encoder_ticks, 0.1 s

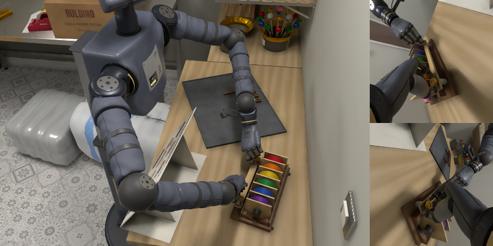R joints 78 54 -117 99 130 -24 -114, 476 -180 78, 42 15 -90, -35 94 -1, 17, tips 14 23 123, 15 67 125, 7 44 64, -9 41 57, -22 42 51. L joints 61 35 -95 100 49 -31 -20, 497 18 77, 43 0 -90, 1 100 0, 15, tips 16 -26 124, 15 -70 125, 7 -44 65, -10 -41 57, -22 -40 52. Torso joints 845. Base. Camera 569 -931 1170, -25 67 -69, 95 31 -4
2934,2668,712,3170,3528,1770,749,17,14,23,123,15,67,125,7,44,64,-9,41,57,-22,42,51,2738,2444,966,3189,2600,1694,1817,15,16,-26,124,15,-70,125,7,-44,65,-10,-41,57,-22,-40,52,845,0,0,2048

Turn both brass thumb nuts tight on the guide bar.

2903,2644,776,3097,3568,1611,602,9,15,32,124,15,64,126,6,44,75,-10,40,66,-21,39,60,2602,2418,1109,3230,2349,1526,2048,10,16,-30,124,15,-66,125,6,-44,75,-10,-40,66,-21,-39,60,844,0,0,2048
